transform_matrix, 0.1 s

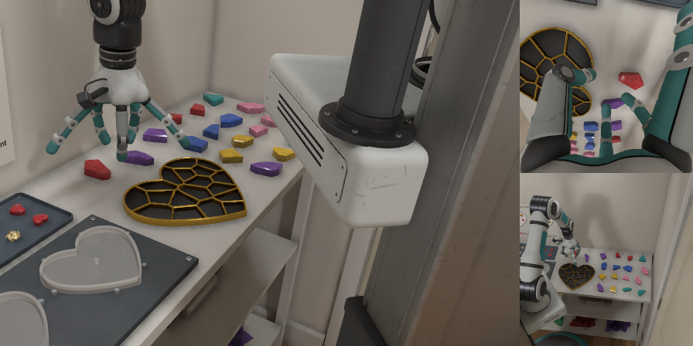R 425 390 89, 0 -1 -100, 100 6 0, 55, tips 0 -38 147, 112 -36 129, 21 28 147, -20 28 147, -112 -36 129. Base. Camera -454 422 535, 83 -29 -48, -26 -96 12
matrix: -0.059 0.998 0.003 0.425 0.998 0.059 -0.010 0.390 -0.010 0.002 -1.000 0.089; gripper: 0.055; thumb: 0.000 -0.038 0.147; index: 0.112 -0.036 0.129; middle: 0.021 0.028 0.147; ring: -0.020 0.028 0.147; little: -0.112 -0.036 0.129
base: 0.000 0.000 0.000

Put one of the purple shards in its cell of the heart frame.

matrix: 0.115 0.993 -0.001 0.416 0.993 -0.115 0.001 0.439 0.001 -0.002 -1.000 0.069; gripper: 0.037; thumb: 0.000 -0.026 0.142; index: 0.110 -0.036 0.131; middle: 0.013 0.018 0.142; ring: -0.013 0.018 0.142; little: -0.110 -0.036 0.131
